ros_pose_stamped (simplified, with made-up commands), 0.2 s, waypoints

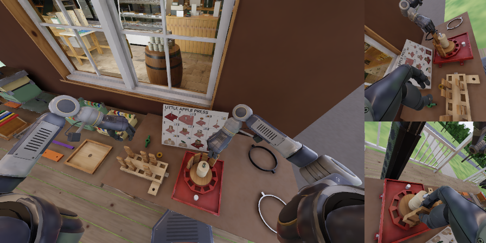R 369 -169 243, -3 2 -100, -59 81 3, 5, tips 15 35 124, 23 54 126, 7 56 125, -10 43 56, -22 42 51. L 418 249 332, 0 1 -100, -26 97 1, 21, tips 15 -28 124, 24 -65 125, 6 -65 125, -10 -41 66, -21 -39 59. Base. Camera 111 -2 800, 65 -2 -76, -2 -100 0
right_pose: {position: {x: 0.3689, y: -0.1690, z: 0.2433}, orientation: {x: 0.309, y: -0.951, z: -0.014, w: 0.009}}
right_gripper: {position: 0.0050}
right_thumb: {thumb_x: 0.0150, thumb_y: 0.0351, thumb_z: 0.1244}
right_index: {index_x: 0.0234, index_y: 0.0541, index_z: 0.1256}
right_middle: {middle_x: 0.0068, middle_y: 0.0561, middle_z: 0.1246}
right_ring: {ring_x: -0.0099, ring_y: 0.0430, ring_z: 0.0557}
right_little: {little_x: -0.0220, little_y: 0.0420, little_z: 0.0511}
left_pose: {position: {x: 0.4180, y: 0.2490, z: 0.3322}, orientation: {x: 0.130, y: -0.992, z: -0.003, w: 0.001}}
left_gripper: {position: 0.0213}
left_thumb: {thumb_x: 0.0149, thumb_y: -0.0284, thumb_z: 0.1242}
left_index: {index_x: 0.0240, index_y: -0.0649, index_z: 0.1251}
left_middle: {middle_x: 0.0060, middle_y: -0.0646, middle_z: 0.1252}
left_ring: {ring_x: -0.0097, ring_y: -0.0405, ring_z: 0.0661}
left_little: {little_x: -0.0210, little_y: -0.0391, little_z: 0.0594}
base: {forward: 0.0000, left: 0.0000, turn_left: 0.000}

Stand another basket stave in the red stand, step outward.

right_pose: {position: {x: 0.3685, y: -0.1688, z: 0.2208}, orientation: {x: 0.308, y: -0.951, z: -0.013, w: 0.008}}
right_gripper: {position: 0.0000}
right_thumb: {thumb_x: 0.0179, thumb_y: 0.0527, thumb_z: 0.1183}
right_index: {index_x: 0.0217, index_y: 0.0442, index_z: 0.1215}
right_middle: {middle_x: 0.0060, middle_y: 0.0496, middle_z: 0.1214}
right_ring: {ring_x: -0.0100, ring_y: 0.0424, ring_z: 0.0559}
right_little: {little_x: -0.0216, little_y: 0.0421, little_z: 0.0513}
left_pose: {position: {x: 0.4179, y: 0.2493, z: 0.3321}, orientation: {x: 0.130, y: -0.992, z: -0.003, w: 0.001}}
left_gripper: {position: 0.0217}
left_thumb: {thumb_x: 0.0150, thumb_y: -0.0282, thumb_z: 0.1243}
left_index: {index_x: 0.0241, index_y: -0.0658, index_z: 0.1254}
left_ring: {ring_x: -0.0097, ring_y: -0.0403, ring_z: 0.0654}
left_little: {little_x: -0.0206, little_y: -0.0390, little_z: 0.0598}
base: {forward: -0.0001, left: 0.0000, turn_left: 0.000}
